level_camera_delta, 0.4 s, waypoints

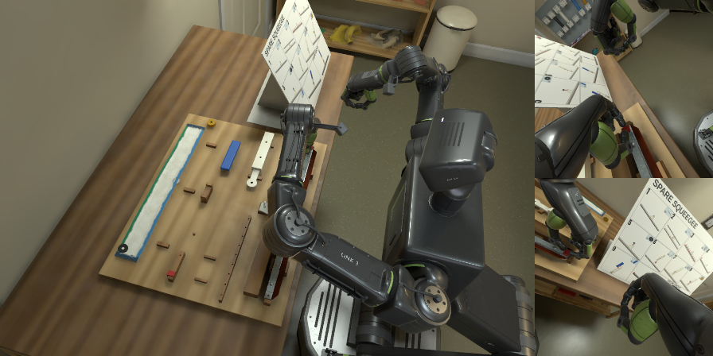R 290 855 924, 0 100 -1, -89 0 46, 0, tips 17 40 105, 20 51 107, 7 44 68, -10 41 61, -22 41 55. L 153 904 806, 3 100 -7, -29 -6 -95, 1, tips 17 -34 106, 19 -57 109, 6 -45 65, -10 -42 57, -22 -42 52. Base. Camera 945, 3 79 61, 100 -4 0

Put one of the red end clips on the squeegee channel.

R500500500500500500501t501501500i500499499m500500500r500500500l500500500 L499502500500500500499t500496498i501505498m500500500r500500500l501501501 B500500500
